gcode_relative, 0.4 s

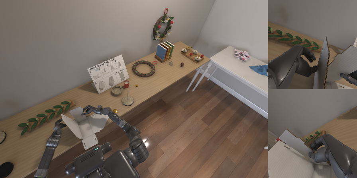R 601 -49 915, 6 98 -19, 100 -6 0, 0, tips 14 40 124, 24 52 125, 6 52 125, -10 43 56, -22 42 51. L 609 81 914, 32 -78 -53, -92 -38 0, 18, tips 15 -30 124, 24 -63 125, 6 -63 125, -10 -41 66, -22 -39 60. Base. Camera -79 -68 1961, 48 -40 -78, -59 -80 4

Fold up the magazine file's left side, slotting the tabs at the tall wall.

T1 G91 G1 X0.0 Y0.0 Z0.0 A0.0 B0.0 C0.0 S0.2
T1 M100 (thumb) 1.1 -0.8 0.8
T2 G91 G1 X-1.3 Y-0.2 Z0.9 A0.0 B0.0 C0.0 S18.3
